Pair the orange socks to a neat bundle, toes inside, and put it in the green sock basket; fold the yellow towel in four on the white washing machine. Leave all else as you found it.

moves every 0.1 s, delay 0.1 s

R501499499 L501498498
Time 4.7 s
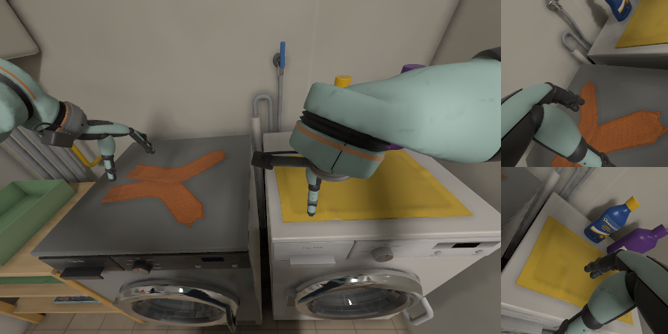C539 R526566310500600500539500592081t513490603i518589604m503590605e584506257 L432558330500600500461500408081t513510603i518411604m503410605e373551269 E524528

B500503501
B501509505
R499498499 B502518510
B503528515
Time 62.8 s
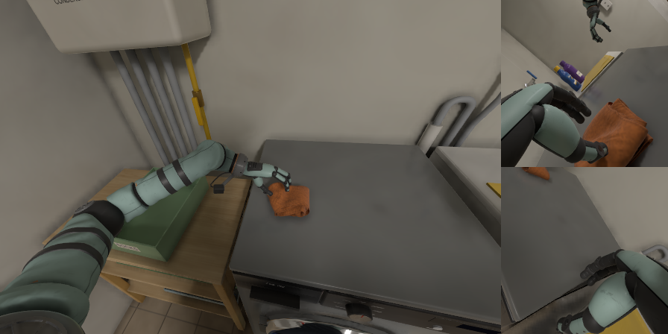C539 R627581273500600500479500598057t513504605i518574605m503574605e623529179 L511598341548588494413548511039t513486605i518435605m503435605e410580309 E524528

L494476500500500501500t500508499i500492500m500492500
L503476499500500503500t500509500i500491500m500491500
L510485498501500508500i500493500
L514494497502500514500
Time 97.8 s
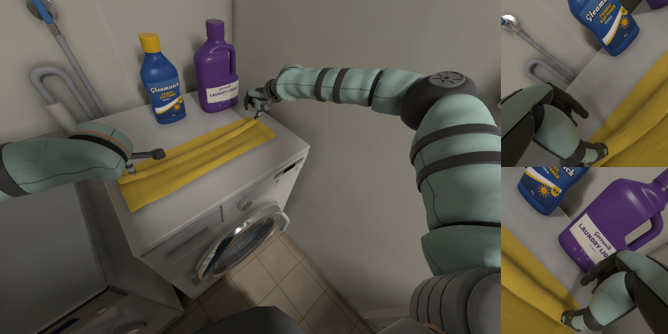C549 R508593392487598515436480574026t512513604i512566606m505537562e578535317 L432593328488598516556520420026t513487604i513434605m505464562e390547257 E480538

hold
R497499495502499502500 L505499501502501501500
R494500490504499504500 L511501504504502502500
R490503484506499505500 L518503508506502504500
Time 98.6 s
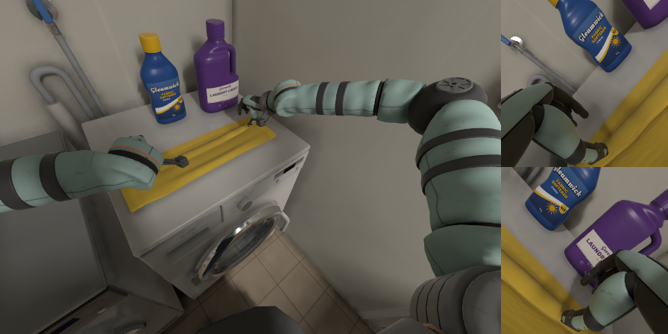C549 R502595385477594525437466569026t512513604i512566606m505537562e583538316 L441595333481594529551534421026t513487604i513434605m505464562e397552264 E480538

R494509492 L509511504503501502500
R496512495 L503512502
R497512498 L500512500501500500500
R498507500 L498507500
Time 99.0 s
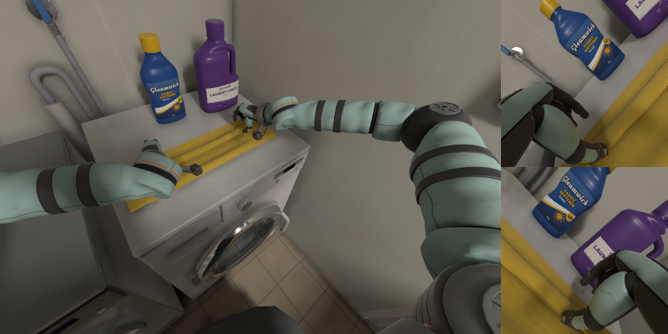C549 R499600382472591529437460567026t512513604i512566606m505537562e586547316 L446600336478591534548540422026t513487604i513434605m505464562e401557266 E480538

R497502502 L497502501
R496499503 L496499503e500496500
R495498505 L494498505e500495501
R493497506 L493498506
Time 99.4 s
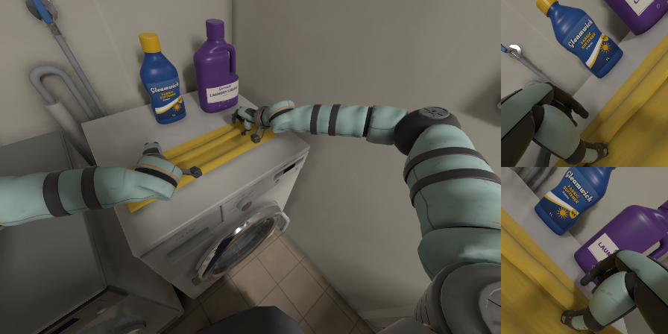C549 R498602383472591529437460566026t512513604i512566606m505537562e584549316 L445602337479591535548541422026t513487604i513434605m505464562e401557266 E480538

R492497507 L492497507
R492496508e485495505 L492495508
R491495507e483493505 L492495508
R492495508 L492495508
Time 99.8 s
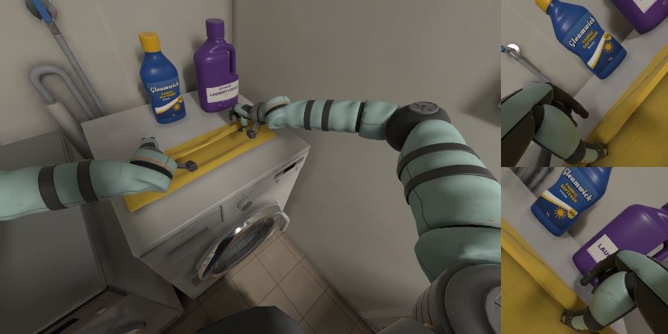C549 R495601387472591529437460566026t512513604i512566606m505537562e579547318 L442601341479591535548541422026t513487604i513434605m505464562e401556266 E480538

R491494508 L491494509
R491496509 L491496509
R491498509 L491498509
R492498508 L491499508
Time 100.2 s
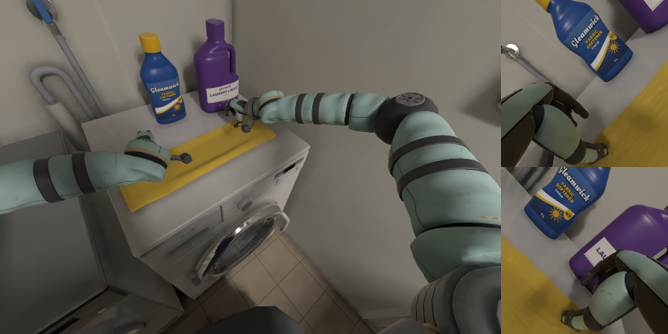C549 R491600391472591529437460566026t512513604i512566606m505537562e573545320 L438600345479591535548541422026t513487604i513434605m505464562e400555266 E480538

R493498507 L492499508
R493499506 L493499507
R494499504 L494500506
R497499501
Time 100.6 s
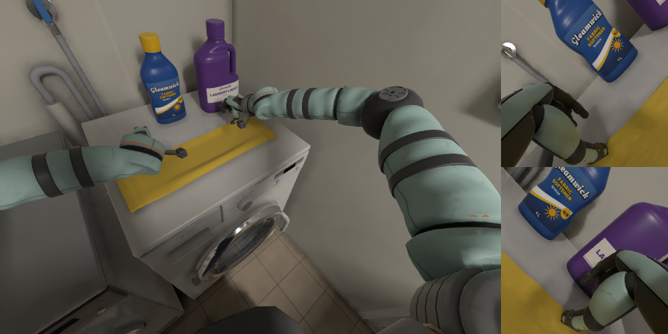C549 R488600395472591529437460566026t512513604i512566606m505537562e566543321 L435600349479591535548541422026t513487604i513434605m505464562e400554266 E480538

L499499500
hold
hold
hold
hold
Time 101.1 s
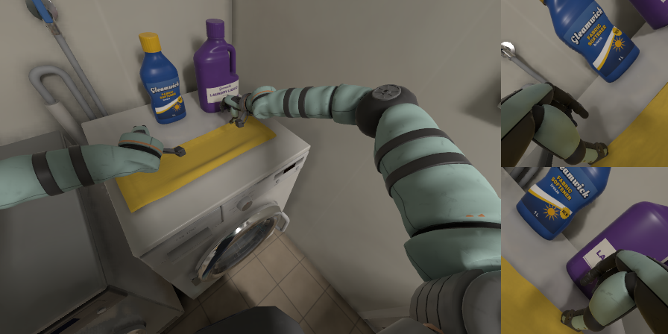C549 R486600396472591529437460566026t512513604i512566606m505537562e564543321 L433601350479591535548541422026t513487604i513434605m505464562e400555266 E480538

hold
R500499497
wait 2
R500490497 L500490498
R500480496 L500481498t500503500i500497500e499488500
R497473490 L497477493500501500500
R493473483500499500500t500498500i500502500 L495477489499503500500
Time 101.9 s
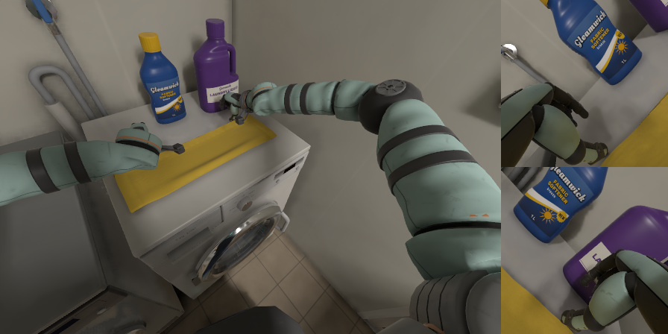C549 R487597396472591529437459566026t512513604i512566606m505537562e564540321 L433597350479591535548541422026t513488604i513434605m505464562e400552265 E480538

R491482481498494497500t500497500i500503500e492475496 L495485490498509500500
R490491481497489493500e491485498 L496493493497515501500
R486493474496486492500e498500500 L495497494497517500500
R481496463495484491500 L496498494496518500500
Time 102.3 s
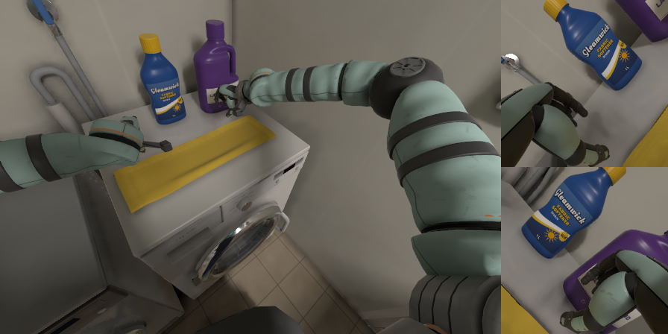C549 R483589390474593525430464562029t512511604i512568606m505537562e564532320 L431591347483592535537539416030t513490604i513432605m505464562e394547261 E480538

R480495460495483491500 L496498493496518500500
R480495460495484491500 L495499491497518500500
R480496460495484491500 L495498490497518501500
R479496462495484491500 L494499490496518501500
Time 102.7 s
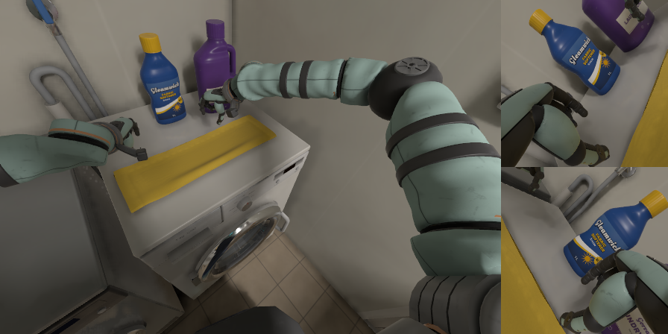C549 R475588374483598513413479545030t512510604i512568606m505537562e563532320 L430591344492594533512534407030t513490604i513432605m505464562e387545252 E480538

R479497463495484491500 L494499490496518500500
R479498463495484491500 L494499490496517500500
R478499463496484491500e474501500 L494499490496518500500e496485490
R477499462497483493500e473500499 L495499490496518500500
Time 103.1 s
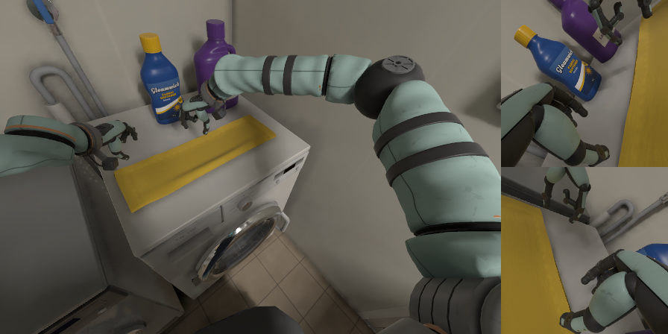C549 R467587359493600504404492526030t512510604i512568606m505537562e557532320 L428592341498596530489529405030t513490604i513432605m505464562e382541245 E480538

R476500461499483494500 L495498490497518501500
R475502460500482495500 L495499490497518501500
R475502460500482496500 L494498491496517501500
R475503461500482496500 L495499491496518501500
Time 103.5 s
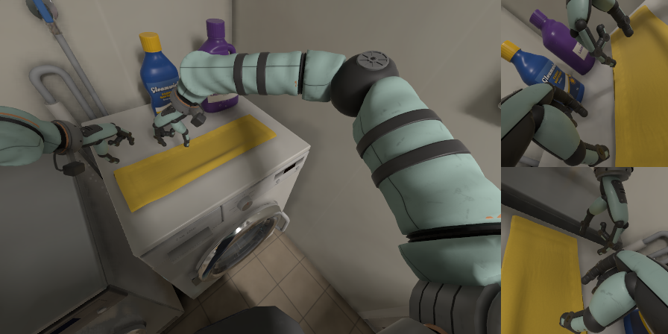C549 R457588342504600501400504500030t512510604i512568606m505537562e545532319 L425592336505597524464524410030t513490604i513432605m505464562e381534242 E480538

R474503461501482496500 L497499490496519501500
R474503462501482496500 L497499490497518500500
R476503464501483496500e465507489 L497499490497517500500
R478503467500485497500e468505487 L497499491497515500500
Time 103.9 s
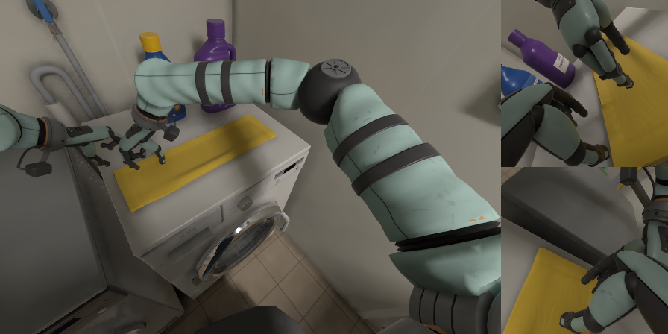C549 R445590325510599504404510473030t512510604i512568606m505537562e532534317 L423592332509598517441519421030t513490604i513432605m505464562e380539240 E480538

R484502474500488498500 L499498493498512500500
R490501483501492499500 L500498495499509500500
R496500491500496499500
R500498497500499500500 L502499499499501501500
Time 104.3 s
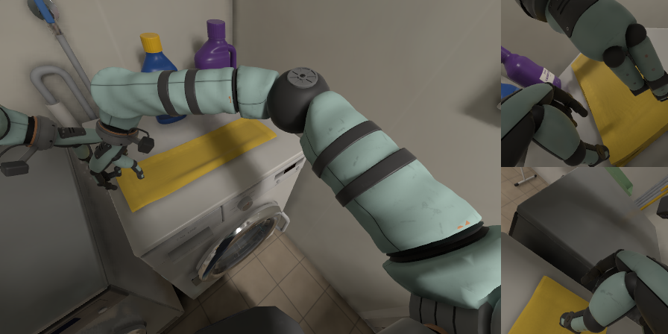C549 R436592313513599508413515453030t512510604i512568606m505537562e522536312 L421592329513599511425517436030t513490604i513432605m505464562e380543241 E480538

hold
L501498499
hold
R501499499
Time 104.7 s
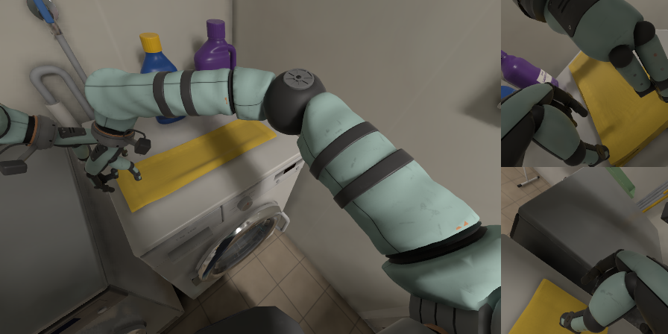C549 R436592312513599508414515452030t512510604i512568606m505537562e521536312 L422592329512599510424516436030t513490604i513432605m505464562e380543241 E480538

R502499500
L502499500
R502498500
hold
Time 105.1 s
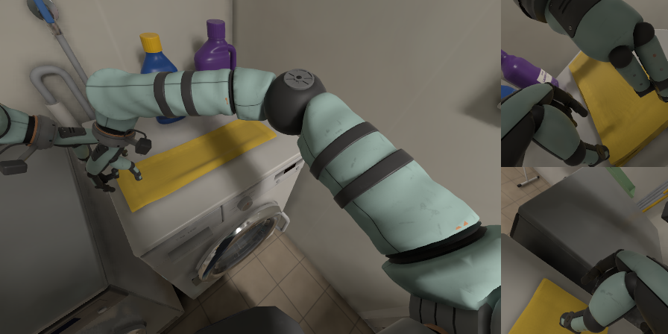C549 R436592312513599508414515452030t512510604i512568606m505537562e521536312 L421592329512599510425516436030t513490604i513432605m505464562e380543241 E480538

hold
R501505498 L501504497
R500512496 L501511496500499500500
R500516495 L501515496
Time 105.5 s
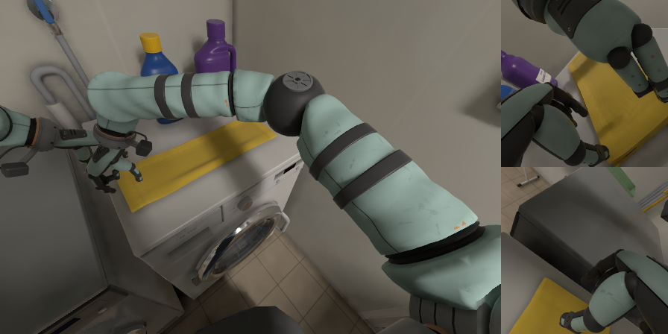C549 R436594312513599508414515452030t512510604i512568606m505537562e521537312 L421594329512599510425516436030t513490604i513432605m505464562e380544241 E480538

R501518496 L502517496e500507501
R501518497 L502518497
R501517498 L501516499
R502515499 L501514499
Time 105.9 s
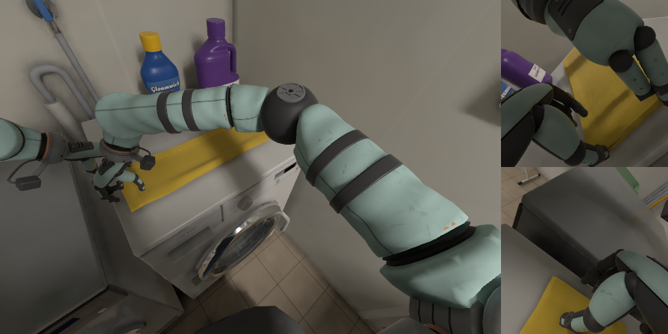C549 R435602310513599508414515452030t512510604i512568606m505537562e520541312 L422602327512599510425516436030t513490604i513432605m505464562e380546240 E480538

R502513499t500504500i500497500 L502513499t500496500i500503500
R502507499500499499500t500506500i500495500 L503507500t500494500i500505500
R504503500i500495500 L503501500501499500500i500505500
R505502501500500500500t501505500i501495500 L503499501500499501500t500495500i500505500
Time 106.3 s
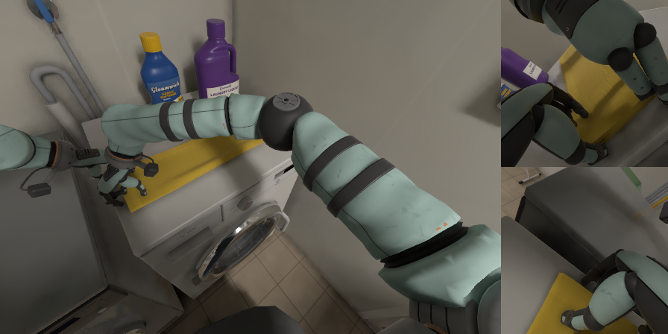C549 R435606311513599507414515451026t512514604i512567605m505537562e519545312 L422606328512599510425516436025t512487604i513435605m505464562e380550242 E480538

R506501503499500502500t500504500 L503499502498500502500i500504500
R506501503t500504500i501494500 L504498503498500502500t500496500i500504500
R505500502t500504500i500495500 L504497503t500496500i500504500
R505500501501500499500t500503500i500495500 L503498501501500500500t500496500i500504500
